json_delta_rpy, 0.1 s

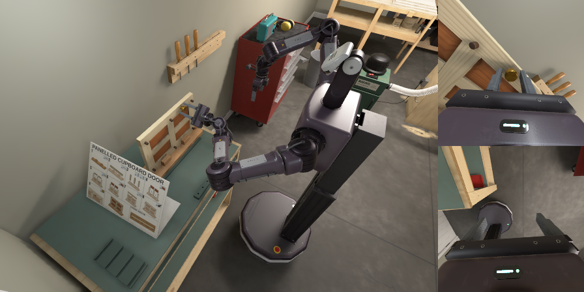R 430 -277 232, 0 0 -100, 0 -100 0, 110. L 670 124 290, 100 1 1, 0 -73 68, 39. Base. Camera 113 819 1050, 29 -58 -76, -87 -50 5

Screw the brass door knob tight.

{"left": {"position": {"x": 0.0, "y": 0.5, "z": 0.3}, "rotation": {"roll": -11.7, "pitch": -0.1, "yaw": -0.1}}}
